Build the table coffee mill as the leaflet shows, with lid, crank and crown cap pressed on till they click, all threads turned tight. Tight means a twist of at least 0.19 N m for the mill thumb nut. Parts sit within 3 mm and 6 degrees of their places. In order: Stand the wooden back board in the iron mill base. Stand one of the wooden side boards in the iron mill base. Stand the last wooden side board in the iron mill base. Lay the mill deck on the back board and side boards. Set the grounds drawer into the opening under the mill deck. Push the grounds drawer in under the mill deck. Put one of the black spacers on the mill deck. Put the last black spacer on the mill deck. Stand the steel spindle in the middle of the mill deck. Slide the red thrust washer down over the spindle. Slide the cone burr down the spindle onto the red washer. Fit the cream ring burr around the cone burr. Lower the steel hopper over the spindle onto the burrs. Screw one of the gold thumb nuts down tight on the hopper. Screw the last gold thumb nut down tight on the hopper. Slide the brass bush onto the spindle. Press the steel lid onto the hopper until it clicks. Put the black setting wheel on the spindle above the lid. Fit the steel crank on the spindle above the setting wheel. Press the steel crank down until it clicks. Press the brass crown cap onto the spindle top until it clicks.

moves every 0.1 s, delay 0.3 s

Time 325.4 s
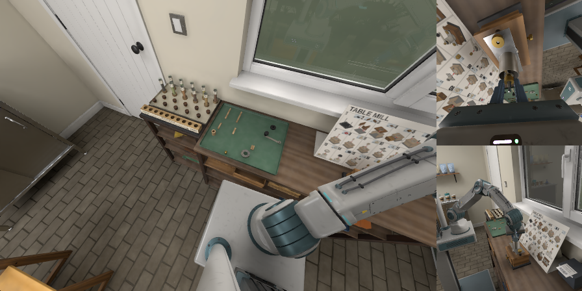C560 R677645296456583535438500421020e621562285

R500502500
R500505500
R500506500
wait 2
R501506499499501500540
R501506500499501500540
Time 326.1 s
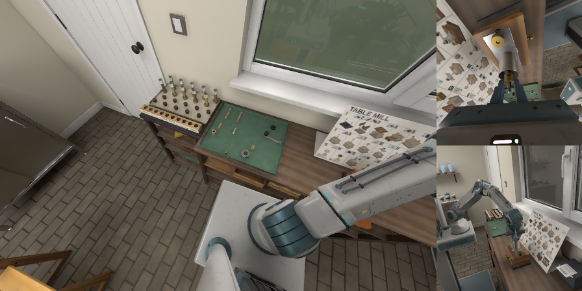C560 R677645296456582535438500421020e622563285

R501506499499500500540
R500500500500500500523
R499499500
hold
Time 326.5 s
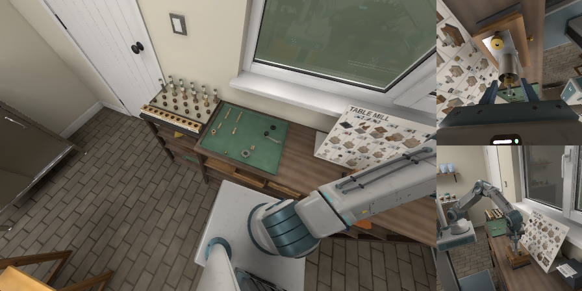C560 R677647296455582535438499422060e622563285

R500496500
R500487500
R499482500
R498482501
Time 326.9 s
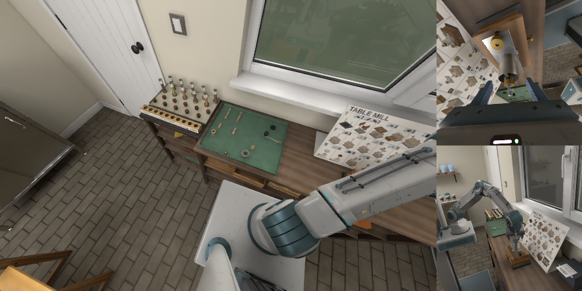C560 R677646296455582535438499422073e622563285

R493488503
R486495506500499500500
R475502511500499499500e482484513
R463509517500498499500
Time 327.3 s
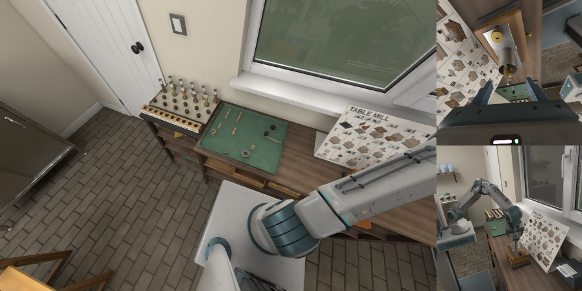C560 R676640296456583535438499422073e620560284

R452513522499498499500
R444516525499497499500
R440517526499497499500
R438518527499496499500
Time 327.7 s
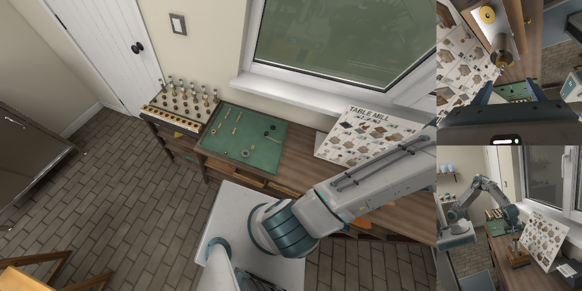C560 R665642301456583534439500421073e613554288

R437518527498496499500
R437518527498496499500e466484514
R438518526499496498500e467486513
R439518526499496498500
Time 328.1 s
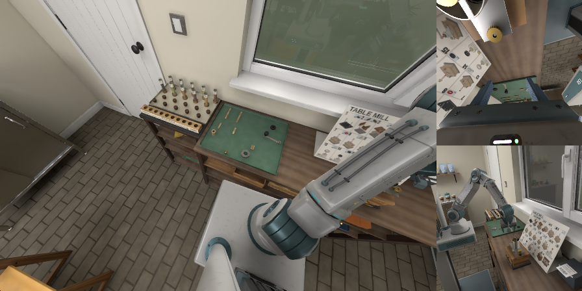C560 R641649312456584531443500418073e600544294

R439518526499496498500
R438518527498496499500
R438518526499495499500
R438518524499495498500
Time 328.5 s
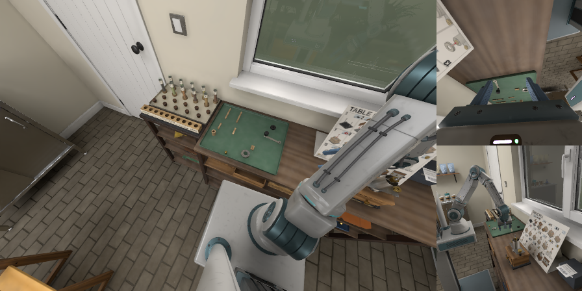C560 R616656323456586527448500415073e586538299

R437518522499496498500
R436517520499496498500
R436518518499496499500
R437517516499497499500
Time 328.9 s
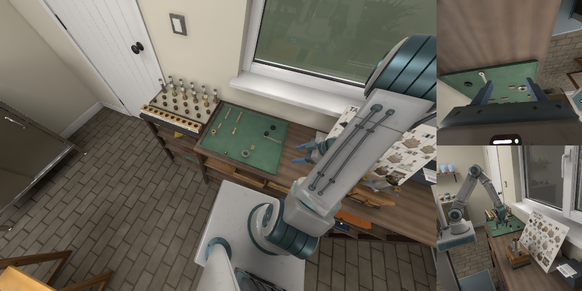C560 R590664333457587523453500412073e576536303

R440517513499497499500e475504515
R445515511500497498500
R453512508
R462510505500499499500
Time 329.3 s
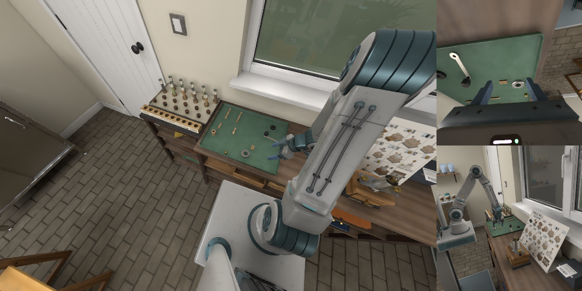C560 R564671340458588520457500410073e566536308

R471507503500499500500
R479505503500499500500
R488503502
hold
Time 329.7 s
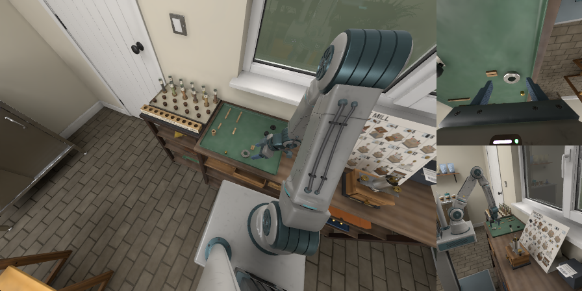C560 R546676343459589518460500408073e558538313

R499500500
hold
hold
hold
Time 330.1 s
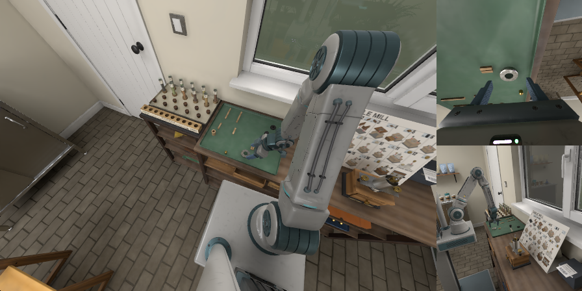C560 R542677344458589518460500408073e556539314

hold
R500500500
R500500501
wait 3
R497506502
R493513505
R490520506
R490521505
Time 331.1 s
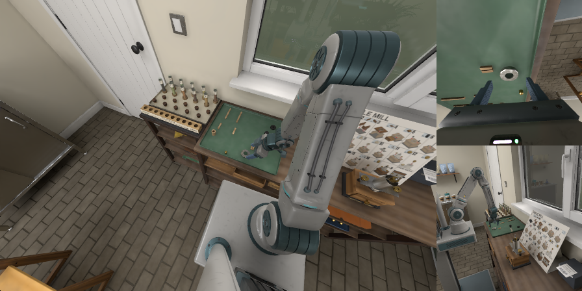C560 R542677344458589518460500408073e556539314

R492518503
R494513502
R497507502
hold
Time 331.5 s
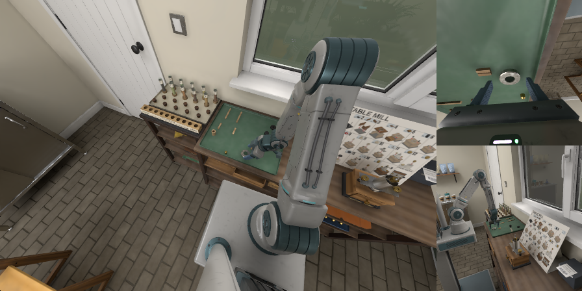C560 R538684346458589518460500408073e555545320

R500500500
hold
hold
hold
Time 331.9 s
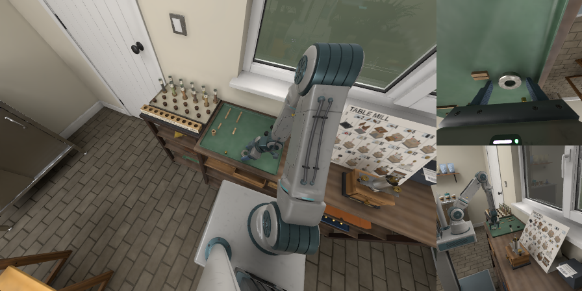C560 R536687347458589518460500408073e555548323

R500500500499500500460
R500500500499500500460
R500500500500500500460
R500500500500500500490
R501495499500500500490
R503487499500500500490
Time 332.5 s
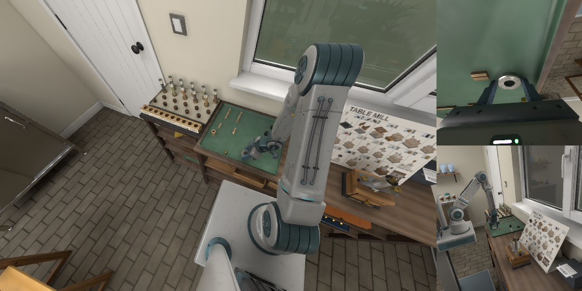C560 R536687347458589518460500408052e555548323

R509477496
R519468493
R528460490
R535453487
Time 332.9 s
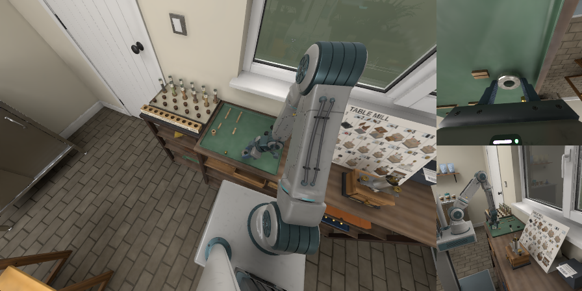C560 R537685347458589518460500408052e555546321

R540449485500500501500
R541447484
R541447485
R541447485
